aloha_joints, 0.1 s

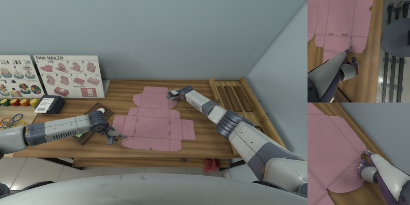R joints 46 15 -63 42 42 -34 16, 677 -153 770, -5 -1 -100, 97 25 -5, 0, tips 26 83 87, 24 142 99, 6 40 64, -10 38 58, -21 38 54. L joints 44 55 -86 110 51 -66 11, 339 255 824, -37 44 -82, -52 63 57, 0, tips 27 -83 87, 27 -148 92, 5 -40 64, -9 -38 59, -21 -38 54. Torso joints 825. Base. Head 0 54. Camera 121 0 1526, 58 0 -81, 0 -100 0
[0.761, 0.968, -1.505, 1.923, 0.897, -1.153, 0.198, 0.00, 0.027, -0.083, 0.087, 0.027, -0.148, 0.092, 0.005, -0.040, 0.064, -0.009, -0.038, 0.059, -0.021, -0.038, 0.054, 0.811, 0.262, -1.094, 0.727, 0.734, -0.595, 0.284, 0.00, 0.026, 0.083, 0.087, 0.024, 0.142, 0.099, 0.006, 0.040, 0.064, -0.010, 0.038, 0.058, -0.021, 0.038, 0.054, 0.825, 0.000, 0.000, 0.000, -0.001, 0.951]

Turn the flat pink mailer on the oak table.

[0.780, 0.996, -1.497, 1.968, 0.918, -1.193, 0.201, 0.00, 0.026, -0.083, 0.087, 0.027, -0.150, 0.087, 0.005, -0.040, 0.064, -0.009, -0.037, 0.060, -0.021, -0.038, 0.054, 0.826, 0.321, -1.123, 0.827, 0.747, -0.640, 0.319, 0.00, 0.027, 0.083, 0.087, 0.029, 0.142, 0.099, 0.006, 0.040, 0.065, -0.010, 0.038, 0.059, -0.021, 0.038, 0.055, 0.825, 0.000, 0.000, 0.000, -0.004, 0.950]
